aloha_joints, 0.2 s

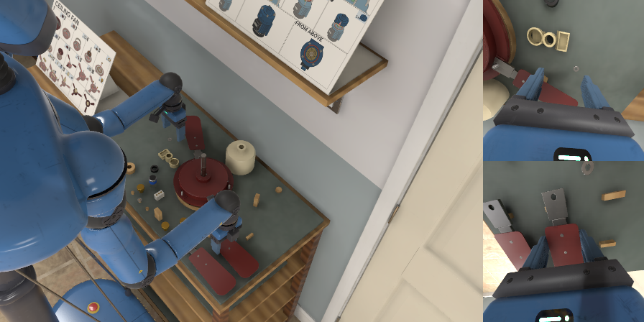R joints -3 2 90 0 -93 93, 451 -196 834, 0 0 -100, 100 1 0, 59. L joints 3 24 72 0 -96 -3, 581 240 897, 0 0 -100, 0 100 0, 72. Torso joints 776. Base. Camera -131 -797 2284, 45 44 -78, 75 -66 6
[0.050, 0.421, 1.255, 0.004, -1.677, -0.049, 0.77, -0.055, 0.043, 1.576, -0.002, -1.621, 1.616, 0.63, 0.776, 0.000, 0.000, 0.000]

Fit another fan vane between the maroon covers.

[0.050, 0.422, 1.254, 0.004, -1.676, -0.049, 0.77, -0.057, 0.046, 1.584, -0.002, -1.633, 1.614, 0.53, 0.776, 0.000, 0.000, 0.000]
